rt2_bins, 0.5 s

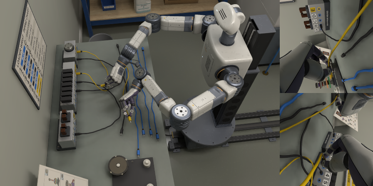R 711 61 93, 78 1 -63, -1 100 0, 0, tips 14 37 125, 16 57 126, 6 44 67, -10 42 59, -21 40 54. L 608 267 82, -4 84 -54, -99 -11 -9, 0, tips 14 -36 124, 17 -56 125, 7 -44 67, -10 -42 59, -22 -41 54. Base. Camera 609 989 1322, -5 -57 -82, -99 11 -2

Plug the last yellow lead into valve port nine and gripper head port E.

0 143 116 130 125 127 128 255 128 128 128 128 128 128 128 128 128 128 128 128 128 128 128 157 119 133 126 135 81 255 128 128 128 128 128 128 128 128 128 128 128 128 128 128 128 128 128 128
